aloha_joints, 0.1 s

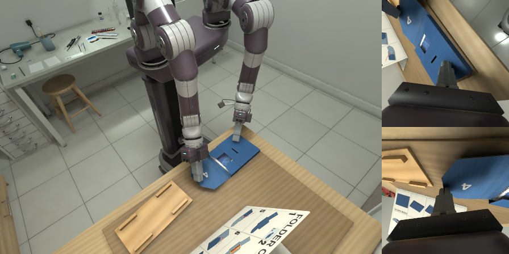R joints 16 27 86 66 25 -38 -41, 395 -345 836, 46 -40 -79, 11 91 -40, 1. L joints -29 71 15 102 -32 -47 83, 389 -93 821, 26 -59 -76, -31 70 -65, 0. Torso joints 814. Base. Camera 688 -623 1558, -50 46 -74, 73 68 -7
[-0.505, 1.244, 0.258, 1.777, -0.567, -0.816, 1.454, 0.00, 0.276, 0.476, 1.502, 1.160, 0.442, -0.655, -0.709, 0.01, 0.814, 0.000, 0.000, 0.000]

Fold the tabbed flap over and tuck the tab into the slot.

[-0.507, 1.251, 0.256, 1.771, -0.565, -0.807, 1.457, 0.00, 0.383, 0.424, 1.522, 1.153, 0.188, -0.550, -0.528, 0.38, 0.814, 0.000, 0.000, 0.000]
